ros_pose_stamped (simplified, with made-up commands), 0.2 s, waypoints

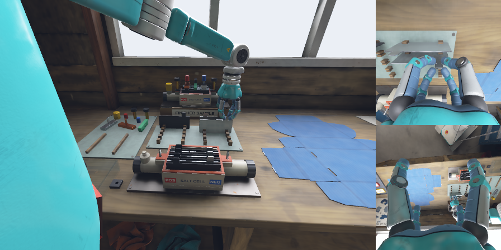R 418 29 480, 0 0 -100, 0 100 0, 126, tips 0 -73 123, 72 0 123, 0 72 123, -72 0 123. L 580 410 77, 0 0 -100, 100 8 0, 19, tips 0 16 123, 16 0 123, 0 -16 123, -16 0 123. Base. Head 53 28. Camera 132 72 324, 54 70 -47, 79 -61 0
right_pose: {position: {x: 0.4182, y: 0.0292, z: 0.4802}, orientation: {x: 0.000, y: -1.000, z: 0.000, w: 0.001}}
right_gripper: {position: 0.1261}
right_thumb: {thumb_x: 0.0000, thumb_y: -0.0726, thumb_z: 0.1232}
right_index: {index_x: 0.0724, index_y: 0.0000, index_z: 0.1233}
right_middle: {middle_x: 0.0000, middle_y: 0.0724, middle_z: 0.1233}
right_ring: {ring_x: -0.0724, ring_y: 0.0000, ring_z: 0.1233}
left_pose: {position: {x: 0.5797, y: 0.4101, z: 0.0774}, orientation: {x: 0.678, y: 0.735, z: 0.002, w: 0.000}}
left_gripper: {position: 0.0194}
left_thumb: {thumb_x: 0.0000, thumb_y: 0.0165, thumb_z: 0.1233}
left_index: {index_x: 0.0157, index_y: 0.0000, index_z: 0.1234}
left_middle: {middle_x: 0.0000, middle_y: -0.0163, middle_z: 0.1229}
left_ring: {ring_x: -0.0162, ring_y: 0.0000, ring_z: 0.1229}
base: {forward: 0.0000, left: 0.0000, turn_left: 0.000}
head: {pan: 0.917, tilt: 0.489}

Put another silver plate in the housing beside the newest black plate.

right_pose: {position: {x: 0.4182, y: 0.0293, z: 0.4803}, orientation: {x: 0.000, y: -1.000, z: 0.000, w: 0.001}}
right_middle: {middle_x: 0.0000, middle_y: 0.0723, middle_z: 0.1233}
left_pose: {position: {x: 0.5790, y: 0.4096, z: 0.0749}, orientation: {x: 0.679, y: 0.734, z: 0.000, w: 0.001}}
left_gripper: {position: 0.0189}
left_thumb: {thumb_x: 0.0000, thumb_y: 0.0163, thumb_z: 0.1233}
left_index: {index_x: 0.0160, index_y: 0.0000, index_z: 0.1235}
left_middle: {middle_x: 0.0000, middle_y: -0.0165, middle_z: 0.1229}
left_ring: {ring_x: -0.0163, ring_y: 0.0000, ring_z: 0.1229}
base: {forward: -0.0003, left: 0.0000, turn_left: 0.000}
